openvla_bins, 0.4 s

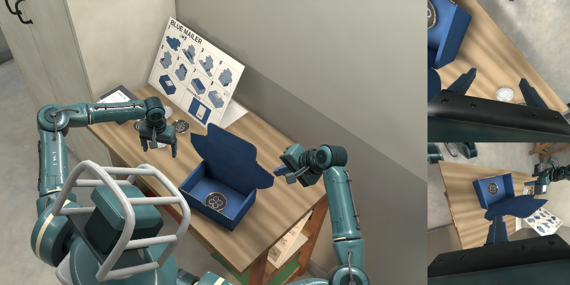R 186 83 1299, -51 22 83, -64 -75 -19, 0. L -187 28 1580, 0 64 77, -97 -19 16, 94. Base. Camera 1340, 0 -65 -76

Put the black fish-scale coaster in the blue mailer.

128 128 128 128 128 128 1 71 92 162 127 96 91 219 128 128 128
